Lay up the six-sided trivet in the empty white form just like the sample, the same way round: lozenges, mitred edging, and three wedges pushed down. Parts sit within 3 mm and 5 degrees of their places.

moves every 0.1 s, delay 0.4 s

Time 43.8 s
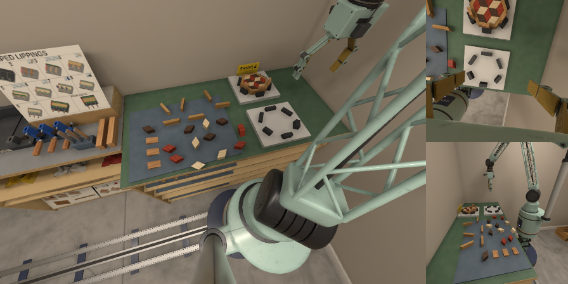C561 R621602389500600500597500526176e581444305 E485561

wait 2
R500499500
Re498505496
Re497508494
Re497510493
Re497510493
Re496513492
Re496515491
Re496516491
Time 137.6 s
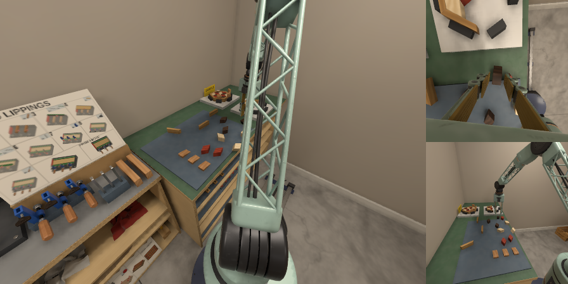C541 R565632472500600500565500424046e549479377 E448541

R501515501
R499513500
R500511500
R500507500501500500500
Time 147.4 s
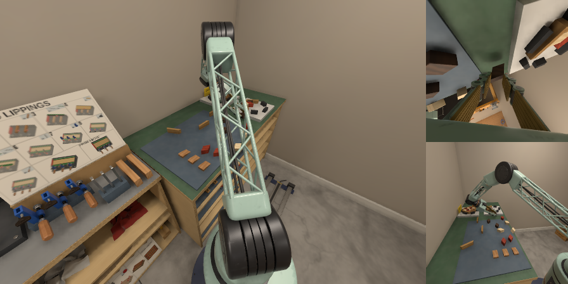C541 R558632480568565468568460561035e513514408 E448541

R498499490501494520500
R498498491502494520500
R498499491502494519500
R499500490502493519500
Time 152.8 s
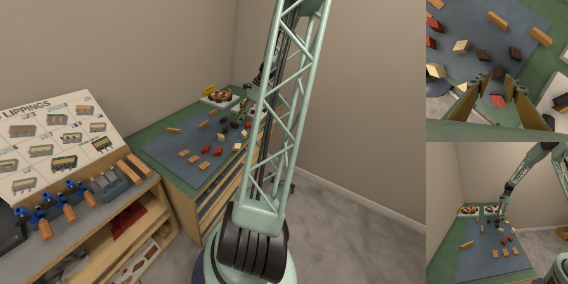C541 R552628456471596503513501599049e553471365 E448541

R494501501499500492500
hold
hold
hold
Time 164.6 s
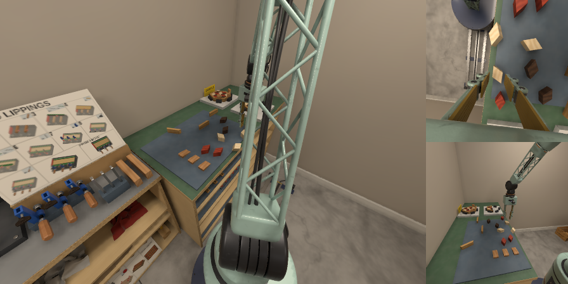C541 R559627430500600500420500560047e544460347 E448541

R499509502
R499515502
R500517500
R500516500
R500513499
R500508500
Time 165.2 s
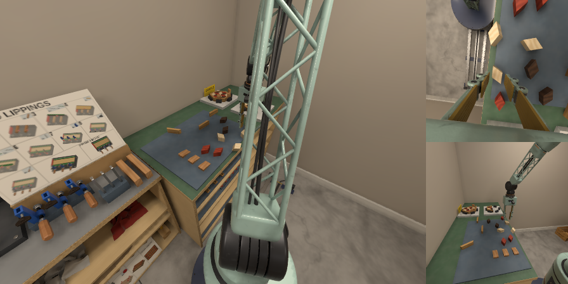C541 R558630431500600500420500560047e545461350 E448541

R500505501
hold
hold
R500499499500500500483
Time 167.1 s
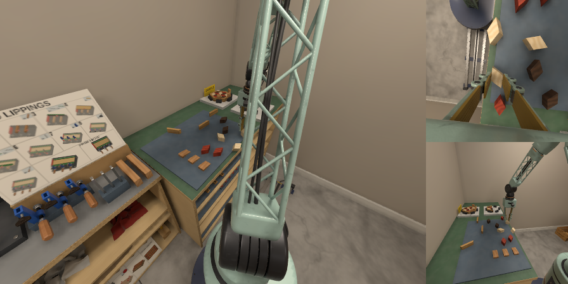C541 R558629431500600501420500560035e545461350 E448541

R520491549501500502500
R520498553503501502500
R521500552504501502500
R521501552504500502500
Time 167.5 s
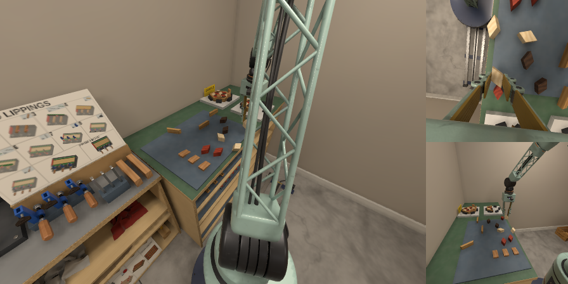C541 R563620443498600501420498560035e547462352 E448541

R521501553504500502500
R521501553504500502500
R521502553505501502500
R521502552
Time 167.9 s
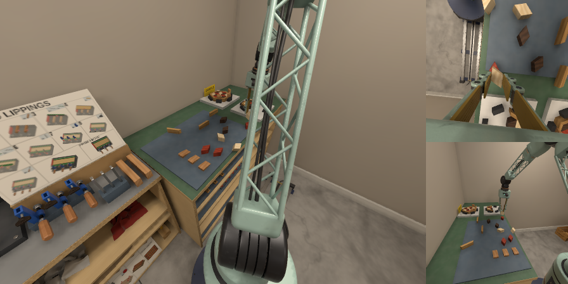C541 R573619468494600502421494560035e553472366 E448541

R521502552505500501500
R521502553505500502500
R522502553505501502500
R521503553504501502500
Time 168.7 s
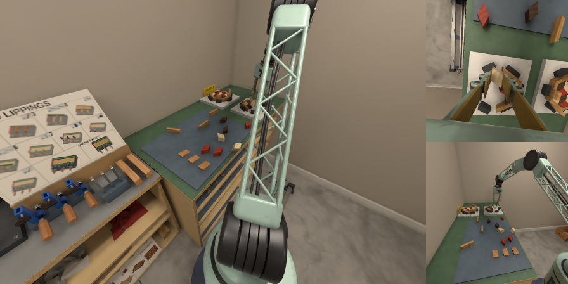C541 R590618511488599507422486561035e568503396 E448541

R508507519
R503505509
R501502503
hold
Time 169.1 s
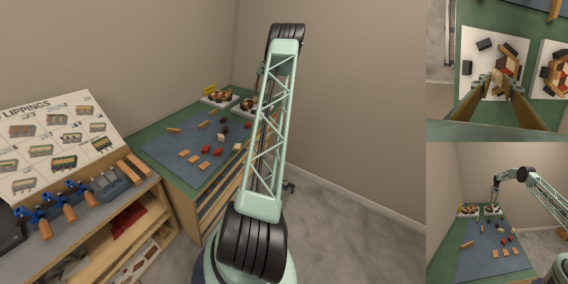C541 R596620529485598509422482561035e574523409 E448541

hold
hold
hold
hold
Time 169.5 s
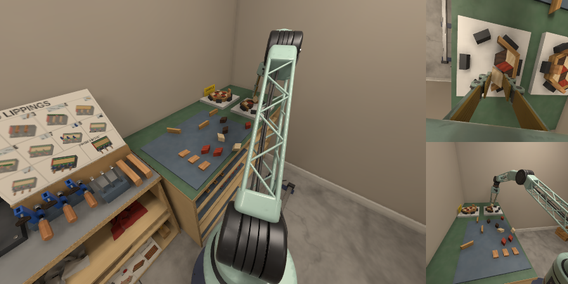C541 R597621531485598512423481560035e574525409 E448541

R500505500
R500510501
R500515501
R499517500
R499516500
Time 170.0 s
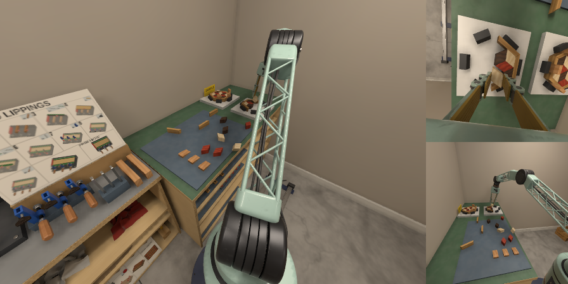C541 R597621531485598512423481560035e574525410 E448541

R499514501
R498510502
R497506503
R497503503
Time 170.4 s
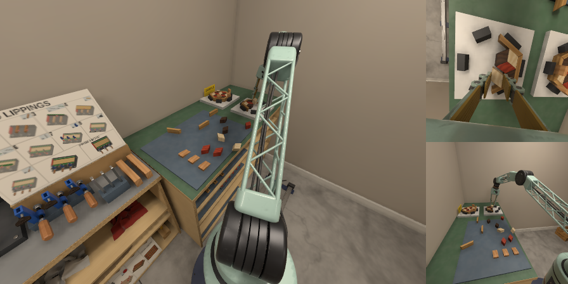C541 R597628531485598511423481560035e575527411 E448541

R497502502
hold
hold
hold
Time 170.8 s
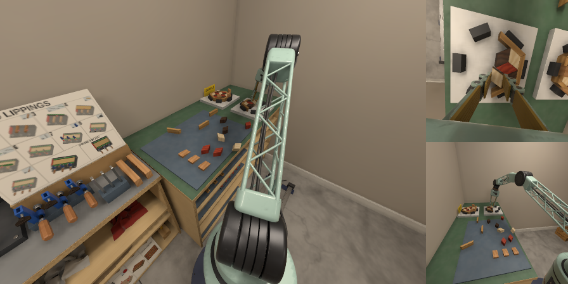C541 R596632532485598511423481560035e574528412 E448541

R500502500500500501512
hold
hold
hold
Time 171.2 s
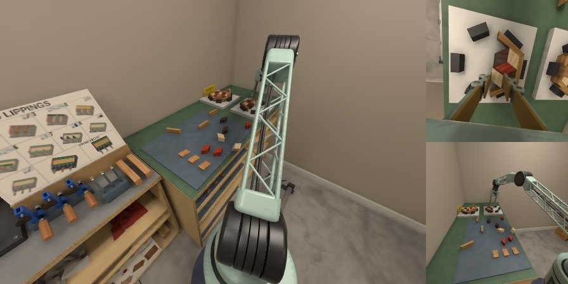C541 R596632533485598511423481560035e574528412 E448541

hold
hold
R500500501
R498500503
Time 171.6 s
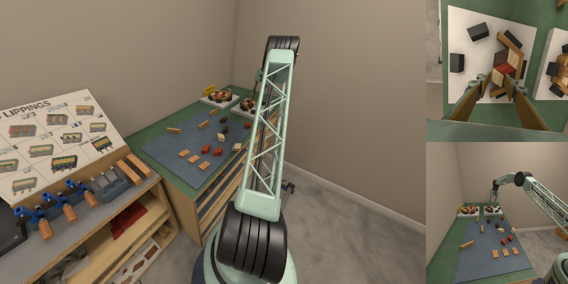C541 R596633533485598511423481560047e574529412 E448541

R495500504
R493500503
R494500502
hold
hold
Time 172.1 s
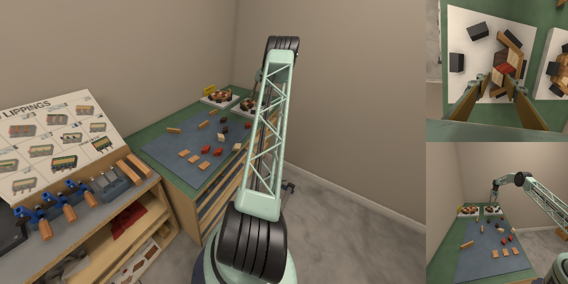C541 R595633533484598511423481560047e574530413 E448541

hold
hold
R501499499
R503497498
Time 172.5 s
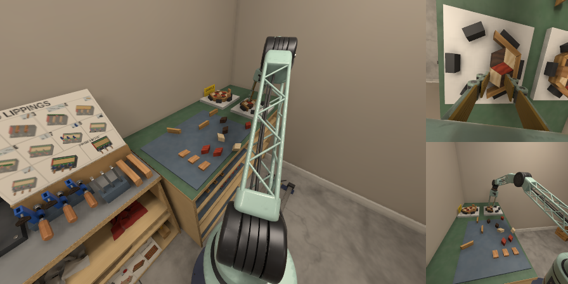C541 R593633534485598511423481560047e573530413 E448541

R503492499
R501487498
R495484492500499499500
R489483484
R479487473500498499500
R473493463500496498500
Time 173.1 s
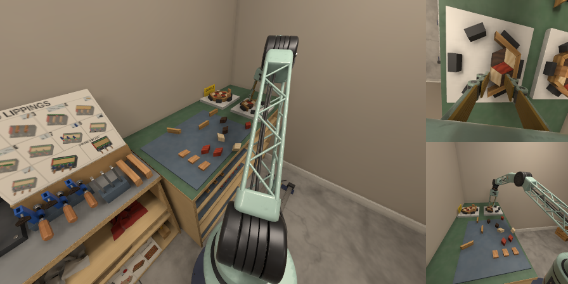C541 R594629533485598512423481560047e573528412 E448541

R469496457500496498500
R470496456499496498500
R471498457498496498500
R469499457497496498500
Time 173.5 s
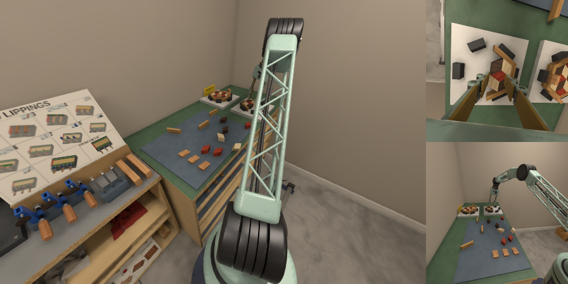C541 R586625522486598512420481557047e567510402 E448541

R469499458497496498500
R470499458498496498500
R470499458498496498500
R470499457497496499500
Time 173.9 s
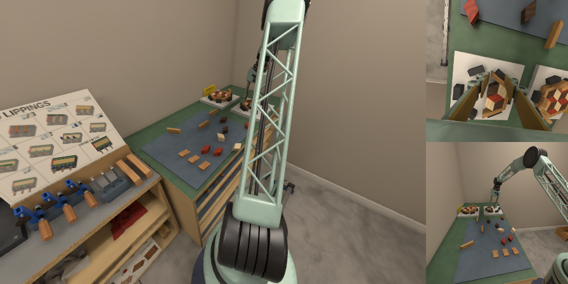C541 R572624503489599513417484553047e558491388 E448541

R469500457497496499500
R470500458497496498500
R470499458497496498500
R469499458497496499500
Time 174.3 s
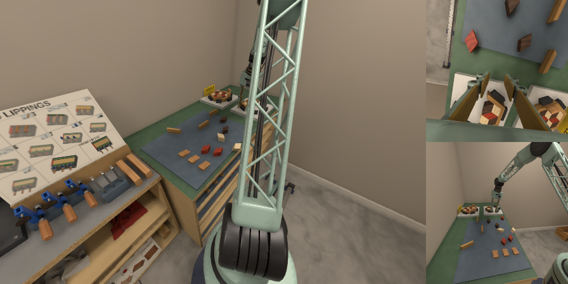C541 R559624483491599512413486548047e549478375 E448541

R469499458498496499500
R470500458497496499500
R470500458497496499500
R469500458497496499500
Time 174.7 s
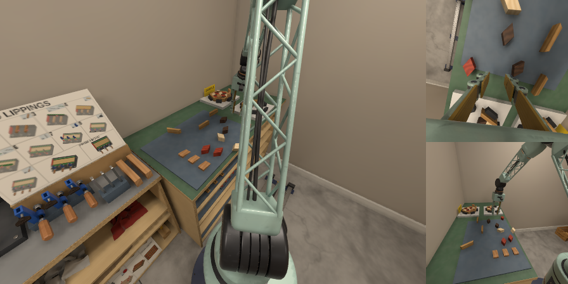C541 R546624464494599511410490543047e541468362 E448541

R469499458498496499500
R470499458498496499500
R470499458497496499500
R469500458497496499500
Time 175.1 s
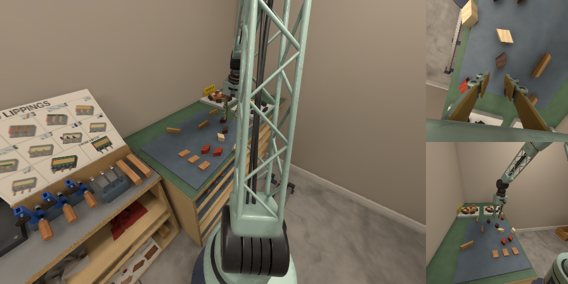C541 R532624445496599510408493537047e533460350 E448541

R469501458497496499500
R470500458497496499500
R470500458498496500500
R470502459498496500500
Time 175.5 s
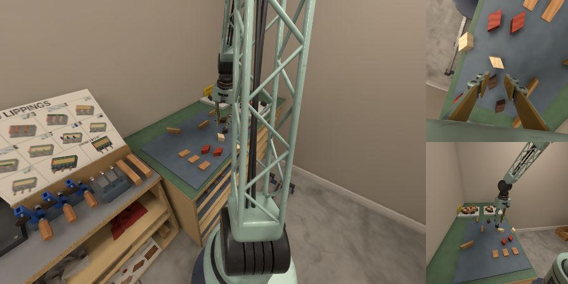C541 R517624424499600510405496531047e527454337 E448541

R472503462497497500500
R475505467497497500500
R484505477
R490505488498499501500
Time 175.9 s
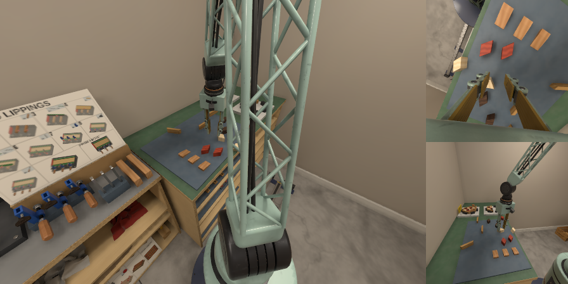C541 R506624407501600510403499526047e521450325 E448541

R496504496
hold
hold
hold
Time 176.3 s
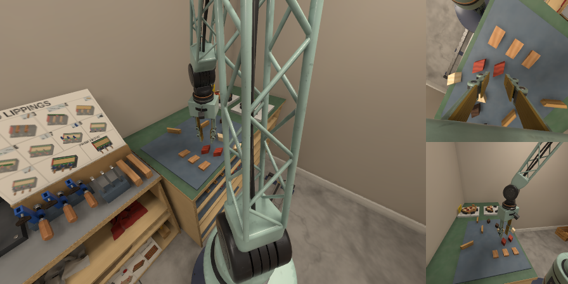C541 R498627396502600509403500523047e517449320 E448541

hold
hold
hold
R499504502499500500500
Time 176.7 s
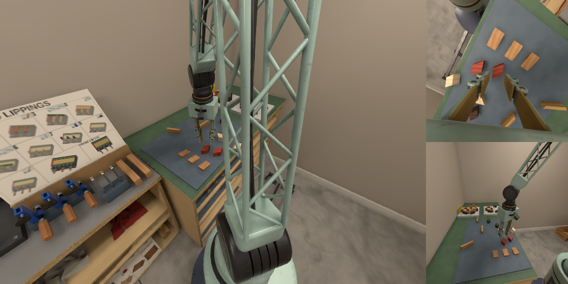C541 R498627396501600507403500523047e518449321 E448541

R499509503
R499515502
R500517500
R500516501
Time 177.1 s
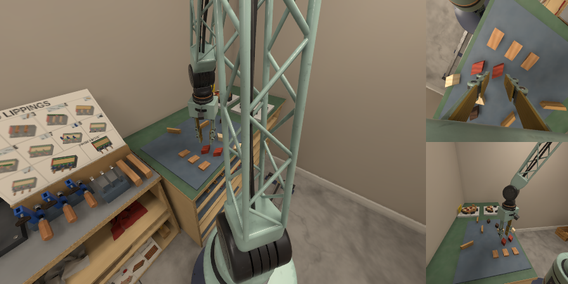C541 R498627396501600507403500523047e517449322 E448541

R500512500
R500507499
R500505499
R500502500
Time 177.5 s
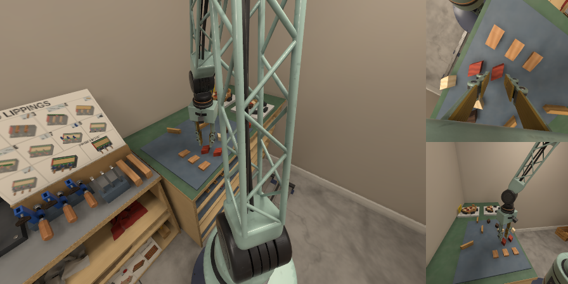C541 R498635397501600506403500523047e515452329 E448541

hold
hold
R500500500500500499483
hold
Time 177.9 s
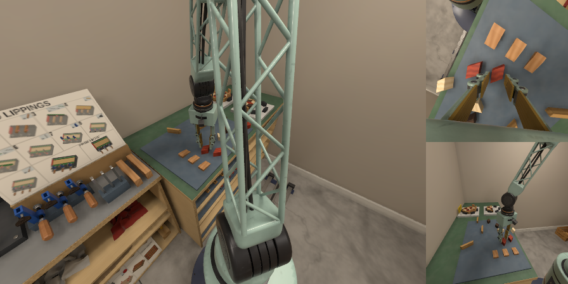C541 R498637397501600506403500523047e515453331 E448541

hold
hold
hold
hold
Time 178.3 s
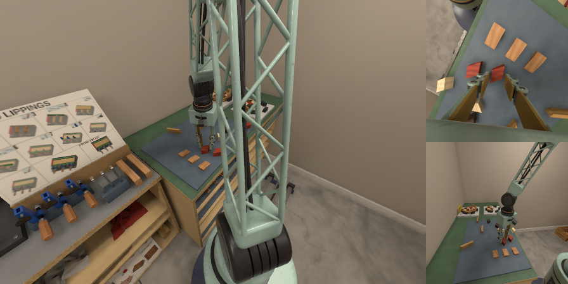C541 R498637397502600506403501523042e514453331 E448541

R500500500500500500494
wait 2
R500493500
R500486500
R500477500
R502472503500502501500
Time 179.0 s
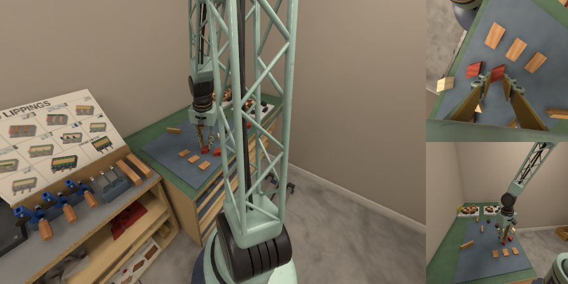C541 R498637397502600506403501523035e514453331 E448541

R512471513500507501500
R522476527500512501500
R529484537500515501500
R533491541501516500500
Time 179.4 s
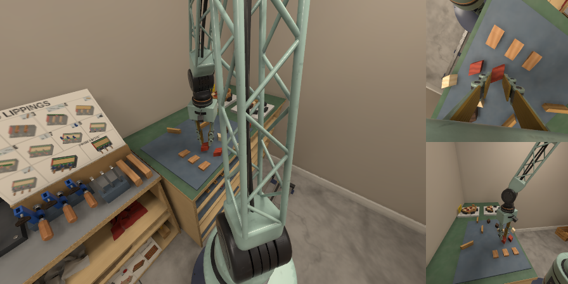C541 R498627397502600507403500524035e517450323 E448541

R535496543502516499500
R536498543502516499500
R536500544502516499500
R536501544503516499500
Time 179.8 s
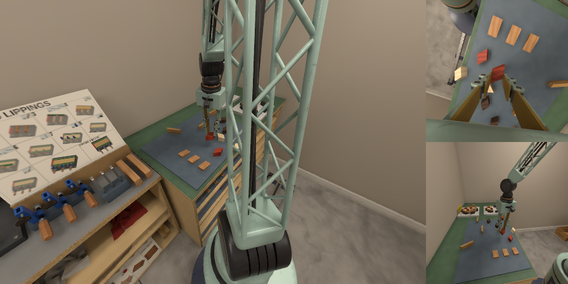C541 R509620411500600506410497544035e523450326 E448541

R536501543503516499500
R536501543503516499500
R535501543503516499500
R535501543503516499500
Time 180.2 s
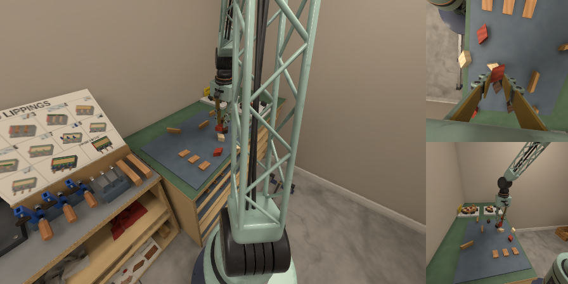C541 R525619430500600506423496564035e529455338 E448541

R536501543503516500500
R536501544503516500500
R535501544503516500500
R535502544503516500500
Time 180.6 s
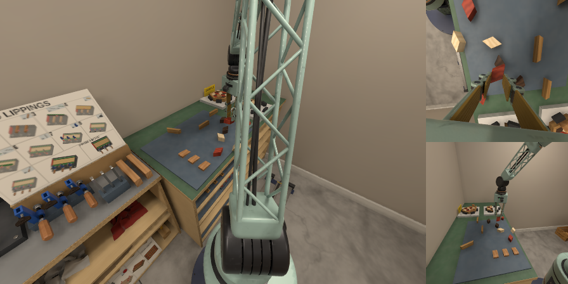C541 R542619452501600508444494582035e535461351 E448541

R536502543503516500500
R536501543503516500500
R536501543503516500500
R535502544503516500500
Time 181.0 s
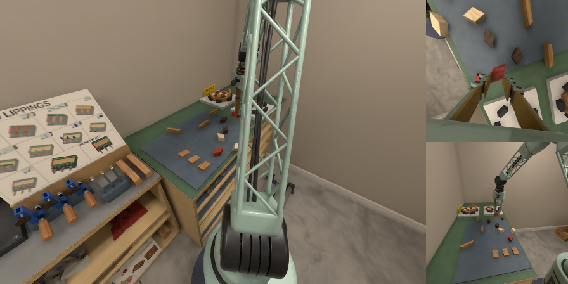C541 R557619471501600508465492594035e543469364 E448541

R535503544503516501500
R535503543503516501500
R534504541503515500500
R530505536503513500500
